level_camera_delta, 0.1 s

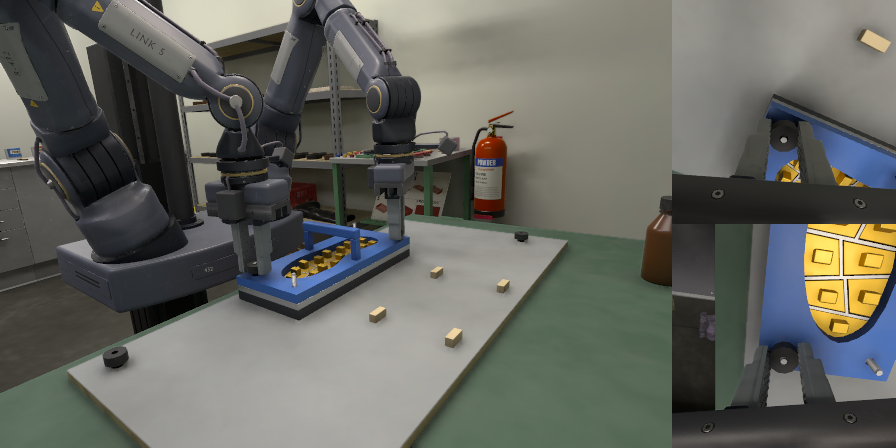R -130 200 562, 0 100 0, 90 0 -44, 23. L 96 202 701, 0 100 1, -34 1 -94, 22. Base. Camera 266, -2 25 97, 100 6 0

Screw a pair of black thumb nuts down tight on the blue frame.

R500500500499562500477 L500501501500562501478 B500500500
